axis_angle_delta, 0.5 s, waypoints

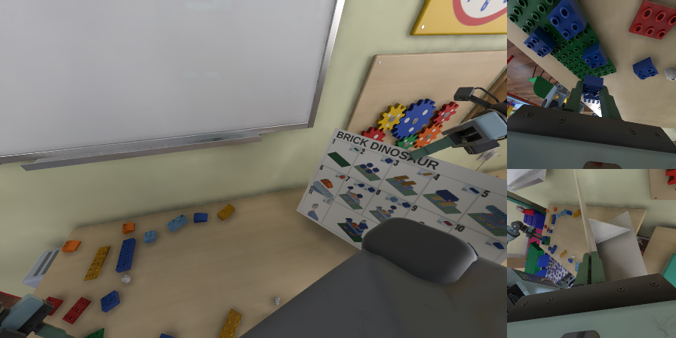R 289 -554 320, 43 59 -68, 32 -81 -50, 3. L 377 293 69, -39 -36 -85, 68 -73 0, 30. Base. Camera 180 -41 563, 67 -36 -65, -47 -88 0

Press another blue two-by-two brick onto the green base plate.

right position: -0.1 0.0 0.1; rotation: 0.98 0.19 -0.02 0.3; gripper: 0.0
left position: -2.4 1.3 0.0; rotation: 0.00 0.00 1.00 21.3; gripper: 0.0
base: 0.0 0.0 0.0
